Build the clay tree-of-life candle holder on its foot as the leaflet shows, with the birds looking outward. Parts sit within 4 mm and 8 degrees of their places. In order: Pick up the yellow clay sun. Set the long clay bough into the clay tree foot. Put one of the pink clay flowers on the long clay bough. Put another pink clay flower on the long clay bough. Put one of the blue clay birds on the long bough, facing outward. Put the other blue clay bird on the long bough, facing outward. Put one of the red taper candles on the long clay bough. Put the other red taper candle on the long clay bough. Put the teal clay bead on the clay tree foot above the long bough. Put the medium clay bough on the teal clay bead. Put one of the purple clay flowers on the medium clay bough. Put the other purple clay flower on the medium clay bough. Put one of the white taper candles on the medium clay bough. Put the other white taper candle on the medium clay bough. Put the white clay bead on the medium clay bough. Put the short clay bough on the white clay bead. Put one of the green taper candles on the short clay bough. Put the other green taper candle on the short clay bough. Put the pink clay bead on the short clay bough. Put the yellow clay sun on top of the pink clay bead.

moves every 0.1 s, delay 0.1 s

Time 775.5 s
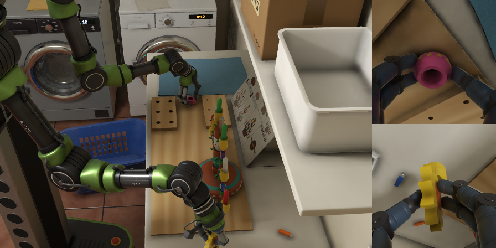C541 R519768429511599511429500571011t500484646i512511646m488514645e419730461 L506804633510599490568500574034t500525645i512473646m488475646e411738587

L497473497t500485495
L496459492500503500500
L495448483500504500500
L493442475500505500500
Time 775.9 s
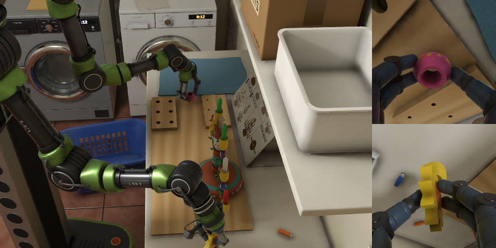C541 R519768429511599511429500571011t500484646i512511646m488514645e419730461 L505793631510599491570500572034t500525645i512473646m488475646e409738586

L492441467500505500500
L492441461500505500500
L494443456499506500500
L496445453499506500500
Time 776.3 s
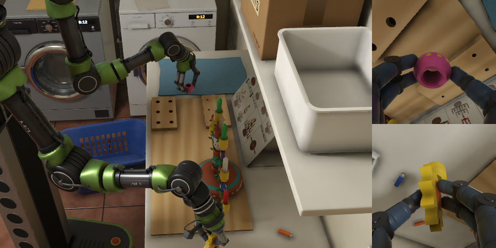C541 R519768429511599511429500571011t500484646i512511646m488514645e419730461 L503774620510599491574499568034t500525645i512473646m488475646e405739583

L498447450499506500500
L500448449499506500500
L503449447499505500500
L505451446499505500500
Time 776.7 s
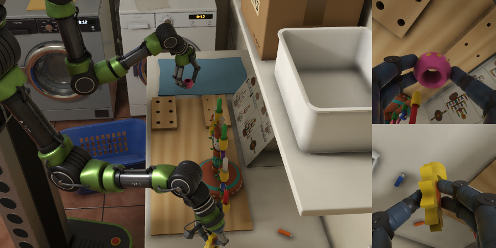C541 R519768429511599511429500571011t500484646i512511646m488514645e419730461 L503758604510599490578499563034t500525645i512473646m488475646e406739583

L507453444500505501500
Rt500521490i500485493 L509454443500506501500
L512455442499506500500
L514457442499506500500
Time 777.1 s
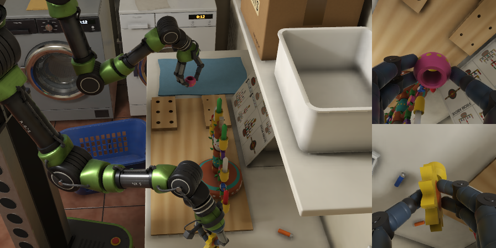C541 R519768429512599511429500571011t500485646i512511646m488514645e419730461 L506743586509599490581499558034t500525645i512473646m488475646e416737582

L515458442499506500500
L516460441499506500500
L518462440499506500500
L519464439499505500500
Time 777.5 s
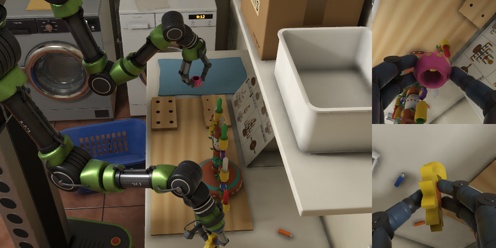C541 R519768429511599511429500571011t500485646i512511646m488514646e419730461 L511730567508599489585499553034t500525645i512473646m488475646e429734576

L521466439500505500500
L522468439500505500500
L523472438500506500500
L523476437499506500500
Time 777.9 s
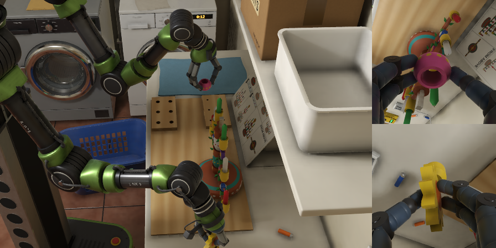C541 R519768429511599511429500571011t500485646i512511646m488514646e419730461 L519720547507599489588499548034t500525645i512473646m488475646e443727566

L523482439499505500500
L522490441499505500500
L519500449499504500500
L515512458500504500500
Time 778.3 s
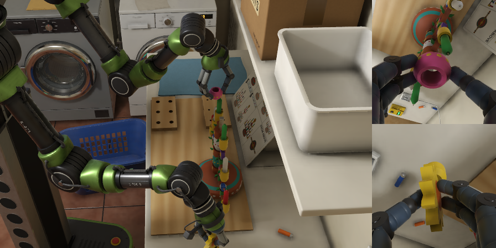C541 R519769429512599511429500571011t500485646i512511646m488514646e419730461 L526716527506599488590500543034t500525645i512473646m488475646e451720556

L510521471500503499500
L506525483499503499500
L502523493
hold
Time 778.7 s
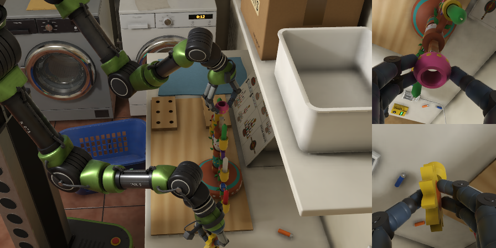C541 R519769429512599511429500571011t500485646i512511646m488514646e419730461 L529724519506599488592500540034t500525645i512473646m488475646e449720554

hold
hold
hold
hold
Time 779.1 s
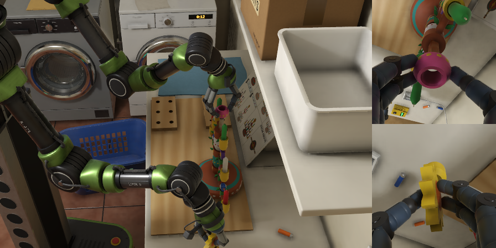C541 R519769429512599511429500571011t500485646i512511646m488514646e419730461 L529725519506599487592500539034t500525645i512473646m488475646e449721554

hold
L499501501
L499503501
L499504501
L499505501
L499505501
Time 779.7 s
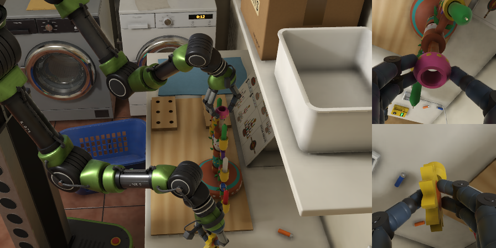C541 R519768429512599511429500571011t500485646i512511646m488514646e419730461 L530726519506599487592500539034t500525645i512473646m488475646e448721555

L499506501
L499506501
L498506501
L498506501
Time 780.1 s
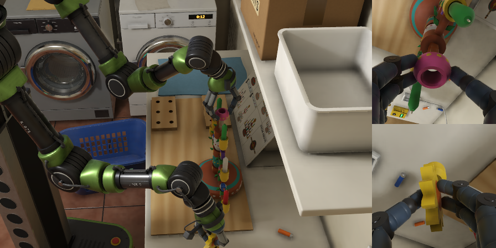C541 R519769429512599511429500571011t500485646i512511646m488514646e419730461 L530729519506599487592500539034t500525645i512473646m488475646e447722555

L498506501
L499507501
L499507501
L499507501
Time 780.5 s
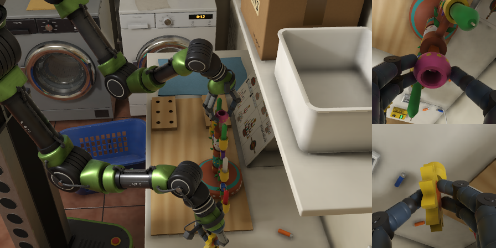C541 R519768429512599511429500571011t500485646i512511646m488514646e419730461 L530731519506599487592500539034t500525645i512473646m488475646e446723556

L499506501
L499506501
L499506501
L499506501
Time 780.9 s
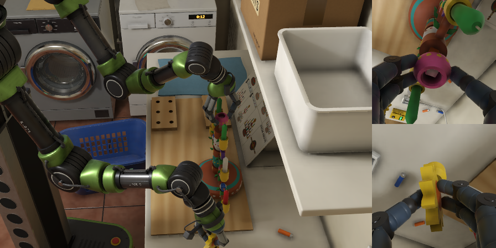C541 R519769429512599511429500571011t500485646i512511646m488514646e419730461 L530733519506599487592500539034t500525645i512473646m488475646e445723556

L499507501
L498507501
L498507501
L498506501
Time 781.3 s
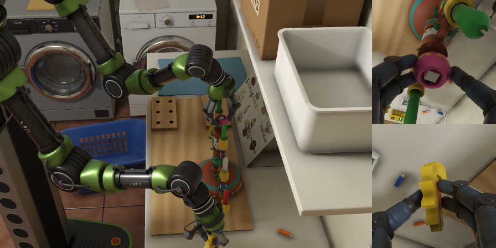C541 R519769429512599511429500571011t500485646i512511646m488514646e419730461 L530736519506599487592500539034t500525645i512473646m488475646e444724557

L499506501
L499506501
L499506501
L499506501
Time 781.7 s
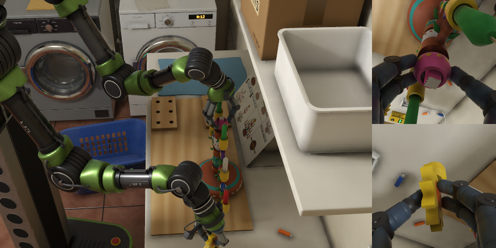C541 R519768429512599511429500571011t500485646i512511646m488514646e419730461 L530738519506599487592500539034t500525645i512473646m488475646e444725557

L499506501
hold
L499502501
hold
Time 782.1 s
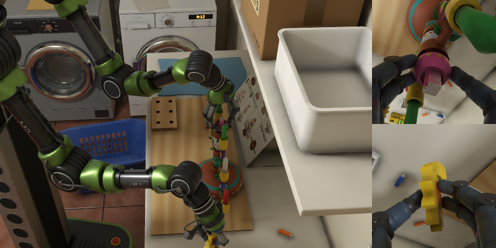C541 R519768429512599511429500571011t500485646i512511646m488514646e419730461 L530740519506599487592500539034t500525645i512473646m488475646e443725557

hold
hold
R499494507500499500500 Lt500493498i500507498m500507498
R499488515500497500500 Lt500499500i500501500m500501500
R498478527500494500500 Lt500501500i500498500m500498500
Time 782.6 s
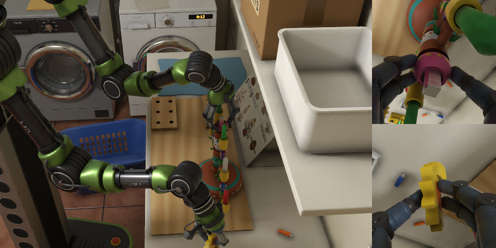C541 R519768430511599511429500571011t500485646i512511646m488514646e419730462 L530740519506599487592500539035t500526645i512473646m488474646e443725557

R497469538500491500500 Lt500502500i500497500m500497500
R495462547500489500500 Lt500503500i500496500m500496500
R494459553500488500500 Lt500508500i500493500m500492500
R492458556501488500500 Lt500508500
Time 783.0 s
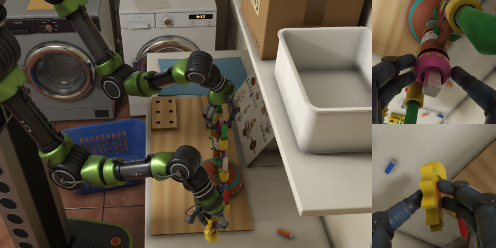C541 R518758442511599512423501563011t500485646i512511646m488514646e418731465 L530740519506599487592500539042t500529645i512469647m488471646e443725557

R491457557501487500500 L499498501i500496500
R491457557501487500500 L498491502t500503500
R491457557500487500500 L498485504
R492457557500487500500 L498480508m500499500
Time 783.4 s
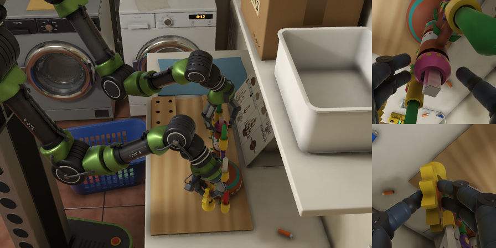C541 R516745460509599514415501552011t500485646i512511646m488514646e420730470 L529739520506599487592500539054t500536645i512464647m488465646e443725557

R493457557500487500500 L497479515499500498500
R495458558500487500500 L496483529499501495500
R497459558501487500500 L493488544500501493500
R500460559501487500500 L488495556500500491500
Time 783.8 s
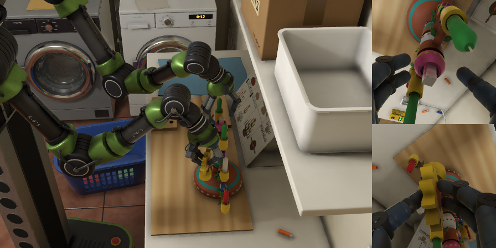C541 R514732478507599514408501539011t500485646i512511646m488514646e425728475 L529733525509599486592497539054t500536645i512464647m488464646e442726560

R503461559500487499500 L483501562500500491500
R508463559500487499500 L476508563500500491500
R513465558500487499500 L470513563501500491500
R520468555500487499500 L466517561501500492500
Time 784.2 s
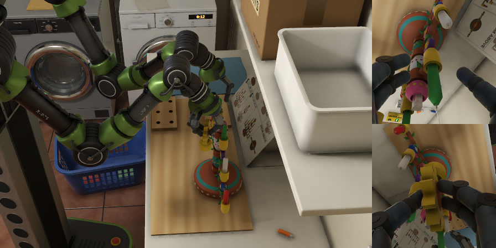C541 R516720497506599515403502526011t500485646i512511646m488514646e434722483 L524734545519597486591488539055t500536645i512464647m488464646e430733571

R525472552500487499500 L465520560501500493500
R527479546500488499500 L467522558501500494500
R526486538500490499500 L470522555501499494500
R520495525500493499500 L476519547
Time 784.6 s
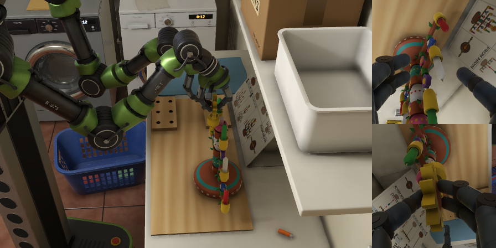C541 R524712514504599515401502512011t500485646i512511646m488514646e443714490 L514740564526596487590481539055t500536645i512464647m488464646e410738580

R513501514 L482514536501499497500
R506504505501498499500 L489508521
L494504509501500499500
hold
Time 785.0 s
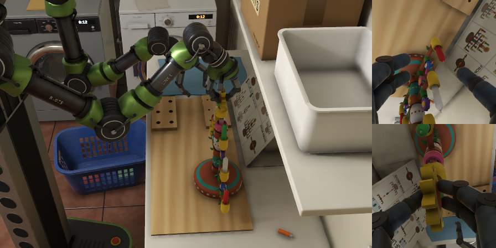C541 R529712519504599515400503507011t500485646i512511646m488514646e444712492 L509745575529595487589478539055t500536645i512464647m488464646e401739582

L498500500
hold
hold
hold
hold
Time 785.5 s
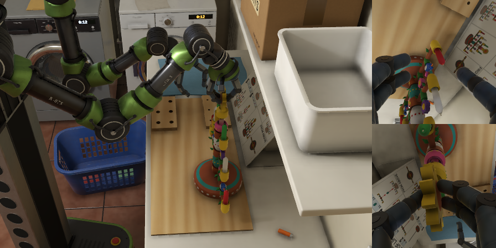C541 R529712519504599516400503507011t500485646i512511646m488514646e444712492 L508745576530595488589477539055t500536645i512464647m488464646e401739582

R498498499 L498499499
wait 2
R498500499
R498501498
R498503498
R498504498
R498505498
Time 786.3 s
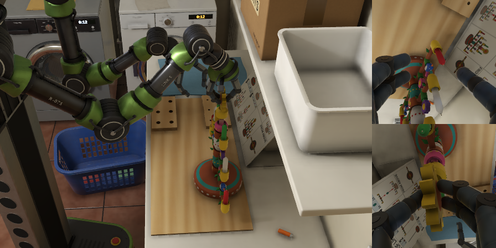C541 R529713518504599516400503507011t500485646i512511646m488514646e444712491 L508745576530595488589477539055t500536645i512464647m488464646e401739582

R498505498
R499506499
R499506499
R499506499
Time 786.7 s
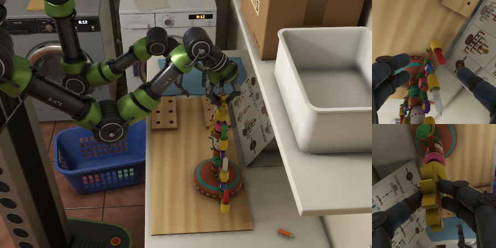C541 R529715518504599516400503507011t500485646i512511646m488514646e443713491 L508745576530595488589477539055t500536645i512464647m488464646e401739582

R498506499
R498506499
R498507499
R499507499
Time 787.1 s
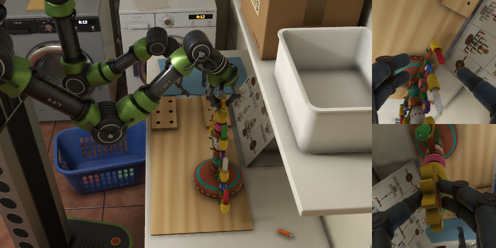C541 R529717518504599516400503507011t500485646i512511646m488514646e442714491 L508745576530595488589477539055t500536645i512464647m488464646e401739582

R499507499
R499505499
hold
hold
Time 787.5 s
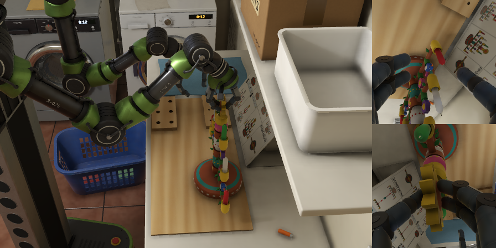C541 R529720518504599516400503507011t500485646i512511646m488514646e441715490 L508745576530595488589477539055t500536645i512464647m488464646e401739582

hold
hold
Rt500511496i500492497m500491497
Rt500500501i500499500m500499500
Rt500498500i500501500m500501500
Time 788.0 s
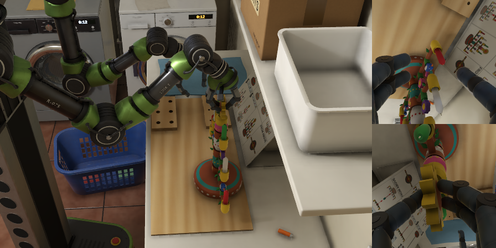C541 R529720518504599516400503507013t500484646i512512647m488515646e441715490 L508745576530595488589477539055t500536645i512464647m488464646e401739582

Rt500498500i500502500m500502500
Rt500497499i500504500m500503500
Rt500493499i500510500m500508500
Rt500485499i500518500m500516500
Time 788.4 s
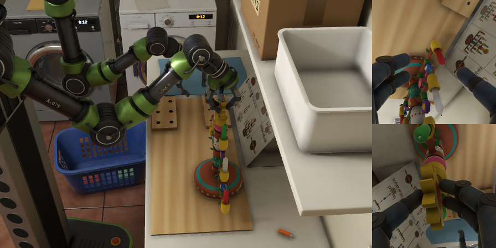C541 R529720518504599516400503507021t500479646i512517647m488519646e441715490 L508745576530595488589477539055t500536645i512464647m488464646e401739582

R498498500t500479500i500523500m500523501
R498492500t500481500i500521500m500520500
R498484500
R499474499
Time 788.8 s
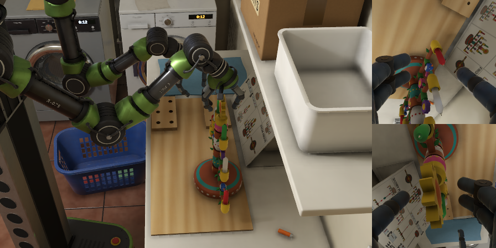C541 R529718518504599516400503507065t500458646i512540647m488541647e442715491 L508745576530595488589477539055t500536645i512464647m488464646e401739582

R499468498m500502500
R498470495500501500500
R496478490500502500500
R493489477500506500500
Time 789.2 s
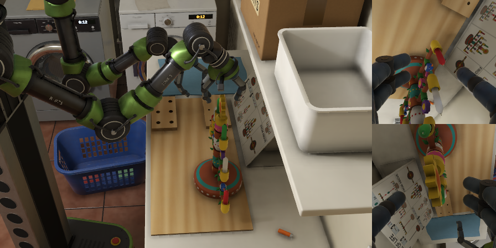C541 R529709517505599516400503508069t500456646i512543647m488543647e445711491 L508745576530595488589477539055t500536645i512464647m488464646e401739582

R489498464500509501500
R486506450500513501500
R483510442500514501500
R483513438500515500500
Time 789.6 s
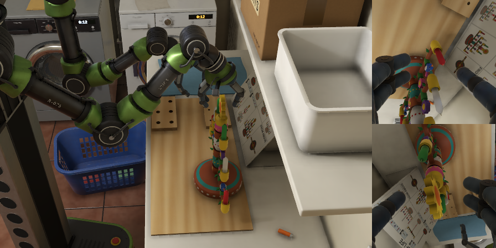C541 R525710504506599515402503519069t500456646i512543647m488543647e443715486 L508745576530595488589477539055t500536645i512464647m488464646e401739582

R483514440500514500500
R486513450499512500500
R489510463499509500500
R493506478499506500500
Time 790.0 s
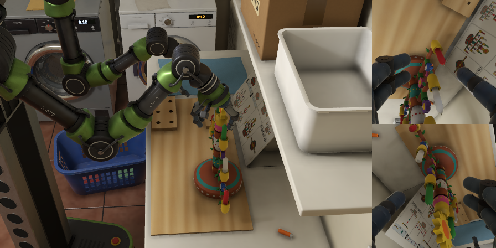C541 R521714487508599514406503533069t500456646i512543647m488543647e438720479 L508745576530595488589477539055t500536645i512464647m488464646e401739582

hold
hold
hold
hold
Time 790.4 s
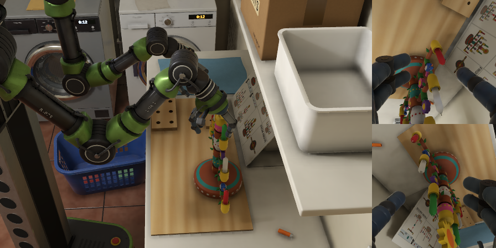C541 R520715484508599514407503536069t500456646i512543647m488543647e437720478 L508745576530595488589477539055t500536645i512464647m488464646e401739582

hold
hold
hold
hold
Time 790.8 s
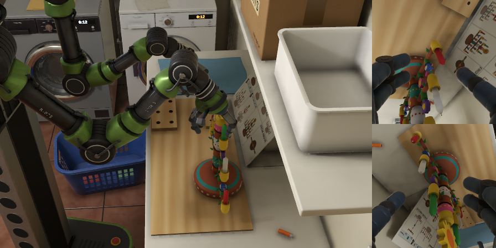C541 R520715484508599514407503536069t500456646i512543647m488543647e437720478 L508745576530595488589477539055t500536645i512464647m488464646e401739582

hold
hold
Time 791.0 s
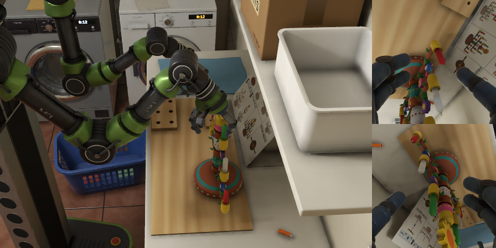C541 R520715484508599514407503536069t500456646i512543647m488543647e437720478 L508745576530595488589477539055t500536645i512464647m488464646e401739582

R499499499
done
